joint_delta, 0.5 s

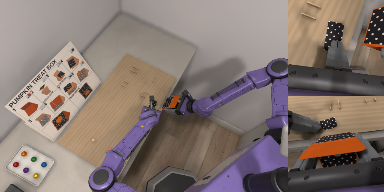R joints 105 50 41 127 -4 48 83, 490 -129 71, 67 32 -67, 48 -88 5, 77. L joints 67 28 86 95 -118 -48 -138, 532 -41 27, 40 -49 -77, -78 -62 0, 0. Torso joints 817. Base. Camera 219 327 1074, 34 -32 -88, -56 -83 8

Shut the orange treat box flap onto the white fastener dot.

R499500500499500499501494 L587375480365784275474500 B500500500
